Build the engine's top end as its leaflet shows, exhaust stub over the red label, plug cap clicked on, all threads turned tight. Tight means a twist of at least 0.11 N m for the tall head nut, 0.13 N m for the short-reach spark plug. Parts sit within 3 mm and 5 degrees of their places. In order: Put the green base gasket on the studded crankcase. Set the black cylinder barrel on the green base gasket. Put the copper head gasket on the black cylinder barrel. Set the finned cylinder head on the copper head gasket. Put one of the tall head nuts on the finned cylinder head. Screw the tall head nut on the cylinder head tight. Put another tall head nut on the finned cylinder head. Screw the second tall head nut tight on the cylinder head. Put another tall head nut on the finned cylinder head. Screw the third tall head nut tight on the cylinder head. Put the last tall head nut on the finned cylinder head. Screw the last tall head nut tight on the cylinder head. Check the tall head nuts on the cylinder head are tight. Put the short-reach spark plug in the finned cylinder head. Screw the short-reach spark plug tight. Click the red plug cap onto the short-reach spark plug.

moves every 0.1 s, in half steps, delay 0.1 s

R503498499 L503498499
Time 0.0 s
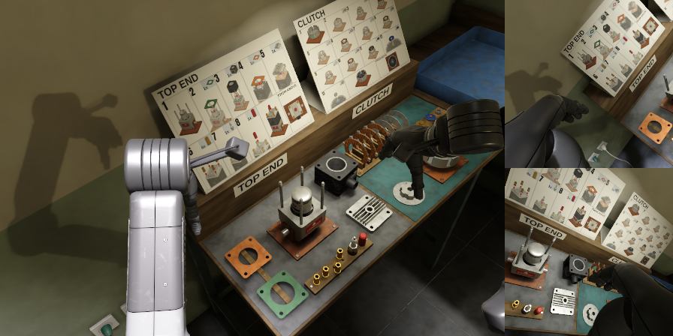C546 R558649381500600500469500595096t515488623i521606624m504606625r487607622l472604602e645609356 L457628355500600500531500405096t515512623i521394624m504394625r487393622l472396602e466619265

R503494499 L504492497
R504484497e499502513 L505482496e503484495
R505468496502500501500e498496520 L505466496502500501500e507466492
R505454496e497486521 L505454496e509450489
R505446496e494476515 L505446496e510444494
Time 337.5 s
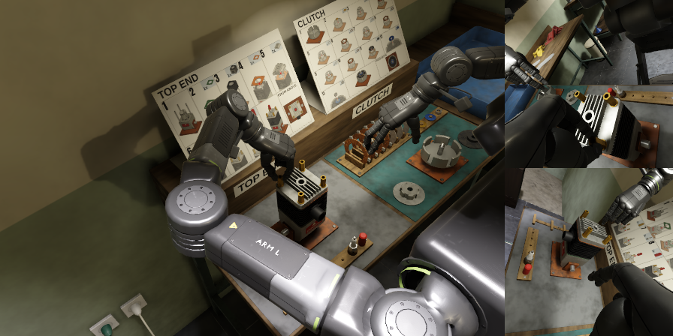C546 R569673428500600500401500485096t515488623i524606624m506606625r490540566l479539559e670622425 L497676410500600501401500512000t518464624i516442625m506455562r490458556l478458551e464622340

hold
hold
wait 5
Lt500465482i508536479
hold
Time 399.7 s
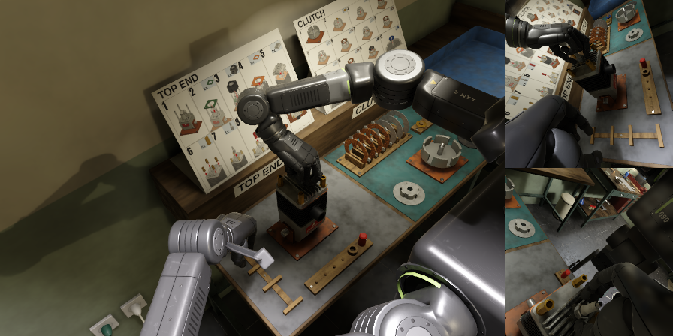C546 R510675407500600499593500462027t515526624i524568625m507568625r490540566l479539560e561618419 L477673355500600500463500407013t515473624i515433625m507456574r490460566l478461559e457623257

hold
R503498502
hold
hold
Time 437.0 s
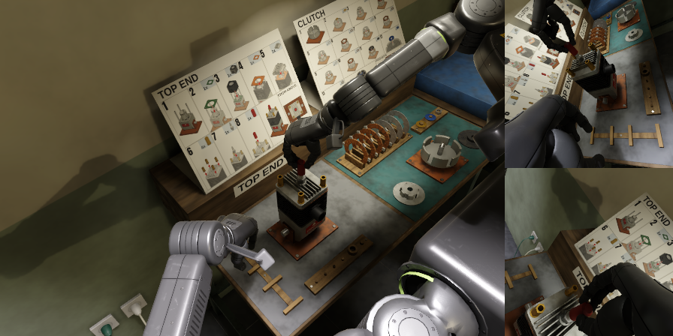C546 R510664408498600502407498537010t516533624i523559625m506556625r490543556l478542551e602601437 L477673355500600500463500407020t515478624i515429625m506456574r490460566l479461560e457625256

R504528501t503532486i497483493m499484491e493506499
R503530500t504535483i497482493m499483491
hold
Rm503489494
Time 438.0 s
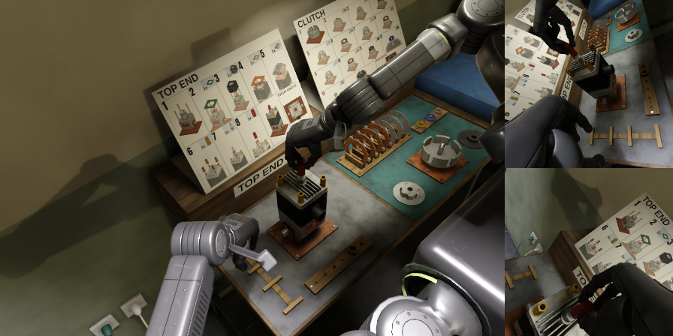C546 R511664408497600502407497537004t515536623i525560625m502550622r490543556l478542551e602601437 L478673354500600501463500407020t515478624i515429625m506456574r490460566l479461560e457625256

R499494504
R500492503
hold
R499492502
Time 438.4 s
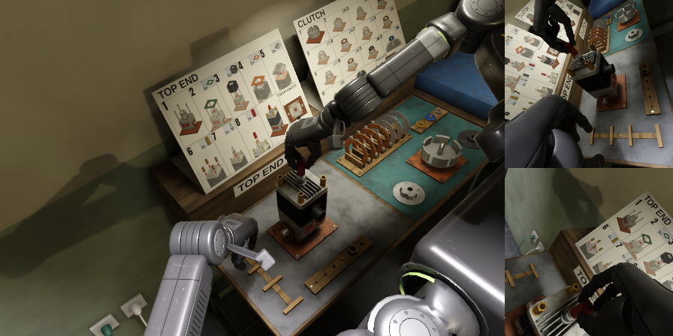C546 R511664408499600502407498537004t516536623i525561626m502549622r490543556l478542551e602601437 L477673354500600500463500407020t515478624i515429625m506456574r490460566l479461560e457625256

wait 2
Rt502517494i497490497m502496498
Rt500501500i500499500m500499500
Rt500499500i500501500m500501500
Rt499499499i500501499m499502499
Rt500500499i500502499
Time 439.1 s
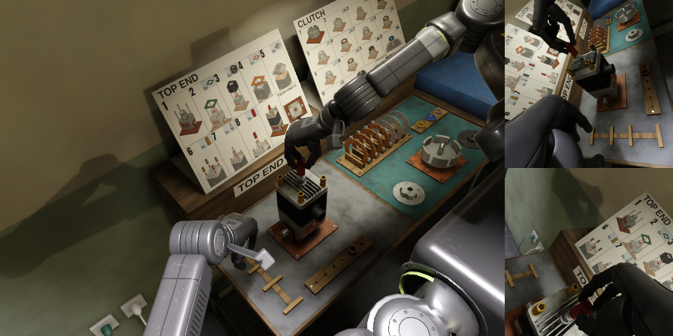C546 R511664408499600502407498537008t516533624i525563626m502550623r490543556l478542551e602600437 L477673355500600500463500407020t515478624i515429625m506456574r490460566l479461560e457625256

Rt500499499i500503500m499504500
Rt499493500i499507500m499515502r500500503l500500503
Rt499488501i499508500m502521503r500498506l501498505
Rt499490501m503517502r500497507l501497506
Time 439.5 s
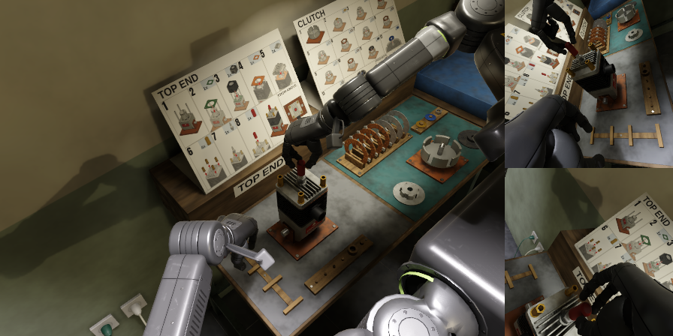C546 R510663408499600502407498537021t515528623i525568626m501560623r490543558l478542552e602600437 L477673355500600500463500407020t515478624i515429625m506456574r490460566l479461560e457625256

Rt500496501i499502500m503507501r500499504l500499503
Rm503501501r500500502l500500502
Rr500500502l500500502
Rt500501500r500499503l501499503
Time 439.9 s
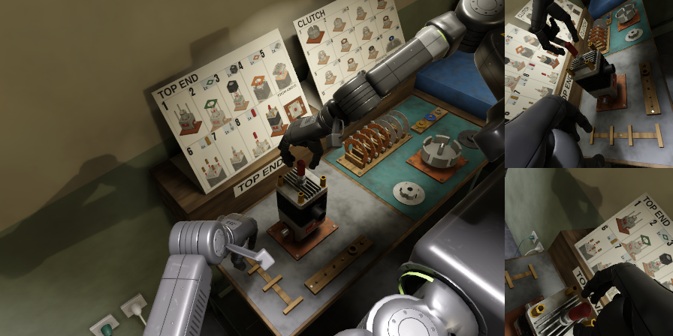C546 R510663408499600502407498537035t515521624i524571626m505572625r490541563l478540557e602600437 L477673355500600500463500407020t515478624i515429625m506456574r490460566l479461560e457625256

hold
R503492500
R503480500
R508460503
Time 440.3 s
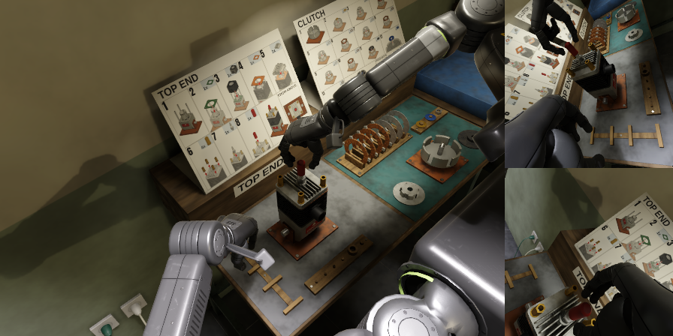C546 R510663408499600502407498537034t515522624i524571626m506572626r490540566l479539560e602600437 L477673355500600500463500407020t515478624i515429625m506456574r490460566l479461560e457625256

R518438506
R543430513
R578438523e591476500
R605452534
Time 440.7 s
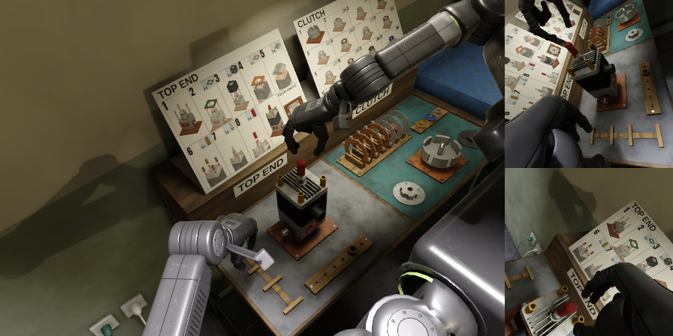C546 R515652410499600502407498537034t515522624i524571626m506572626r490540566l479539560e607596436 L477673355500600500463500407020t515478624i515429625m506456574r490460566l479461560e457625256

R619464540
R617472538
R613480535
R587494528
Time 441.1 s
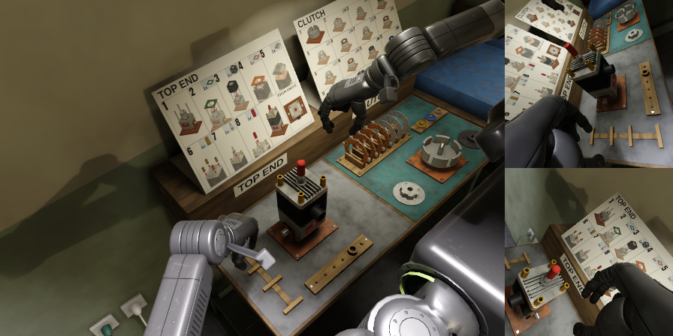C546 R536645417498600502407498537034t515522624i524571626m506572626r490540566l479539560e631597437 L477673355500600500463500407020t515478624i515429625m506456574r490460566l479461560e457625256

R553514516e559520490
R522524507
hold
hold
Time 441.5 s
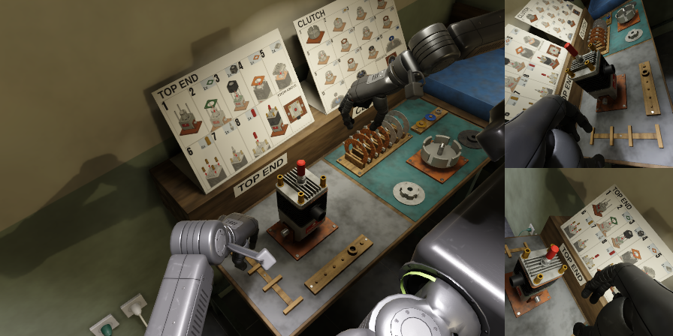C546 R546648420498600502407498537034t515522624i524571626m506572626r490540566l479539560e644602435 L477673355500600500463500407020t515478624i515429625m506456574r490460566l479461560e457625256

hold
hold
hold
hold
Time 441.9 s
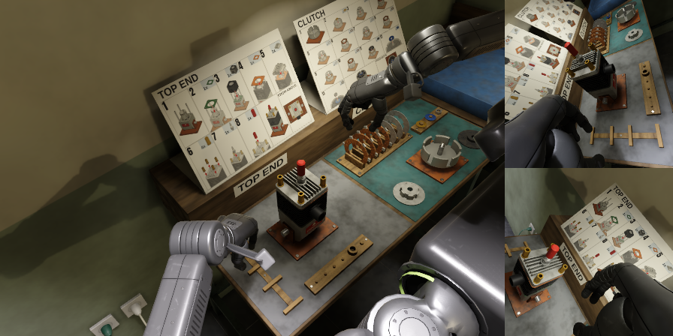C546 R546648420499600502407498537034t515522624i524571626m506572626r490540566l479539560e644602435 L477673355500600500463500407020t515478624i515429625m506456574r490460566l479461560e457625256

hold
hold
hold
hold
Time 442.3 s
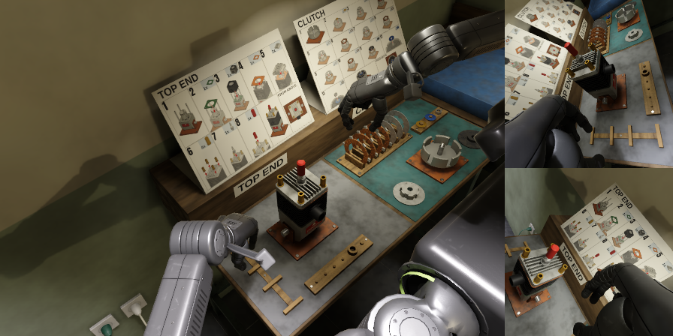C546 R546648420499600502407498537034t515522624i524571626m506572626r490540566l479539560e644602435 L477673355500600500463500407020t515478624i515429625m506456574r490460566l479461560e457625256

hold
hold
hold
hold
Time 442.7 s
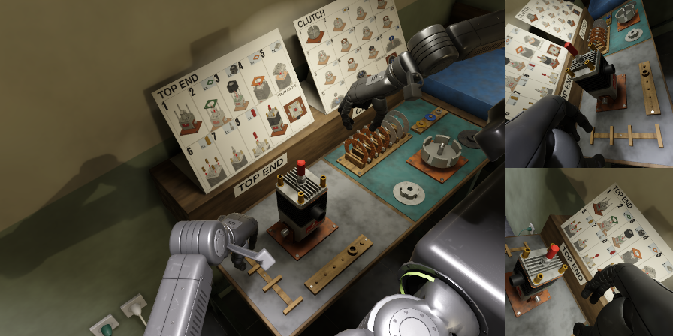C546 R545648420499600502407498537034t515522624i524571626m506572626r490540566l479539560e644602435 L477673355500600500463500407020t515478624i515429625m506456574r490460566l479461560e457625256

done
